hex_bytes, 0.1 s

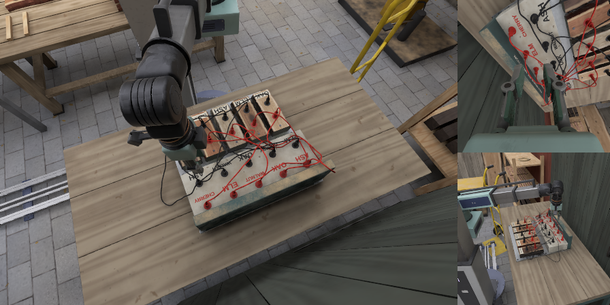R -78 508 206, 16 99 -1, 2 0 100, 30. Base. Camera 1606, -1 91 41, 100 1 0

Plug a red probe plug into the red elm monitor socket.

7DD8B97807EF8A374FB0A800800800
